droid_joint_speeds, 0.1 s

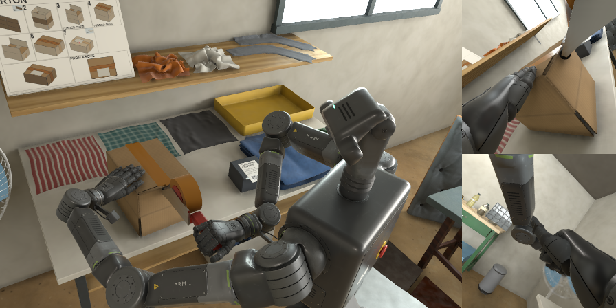R joints 86 8 -121 126 138 54 -65, 251 201 990, 24 76 -60, 14 58 80, 0, tips 67 94 80, 22 41 72, 5 37 69, -12 37 70, -29 51 81. L joints 59 33 -44 57 113 -69 -73, 597 165 934, 12 -46 -88, -23 85 -47, 29, tips 49 -106 74, 27 -145 95, 4 -153 102, -18 -148 94, -40 -124 84. Torso joints 305. Base. Camera -155 684 1805, 47 -65 -60, -76 -64 10

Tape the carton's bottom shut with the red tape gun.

[-0.27, 0.15, 0.18, -0.03, -0.02, -0.21, -0.25, 1.00, 0.000, 0.000, 0.000, 0.000, 0.000, 0.000, 0.000, 0.000, 0.000, 0.000, 0.000, 0.000, 0.000, 0.000, 0.000, 0.01, 0.00, 0.00, 0.01, 0.00, 0.00, 0.02, 0.71, 0.000, 0.000, 0.000, 0.000, 0.000, 0.000, 0.000, 0.000, 0.000, 0.000, 0.000, 0.000, 0.000, 0.000, 0.000, -0.006, 0.000, 0.000, 0.00]
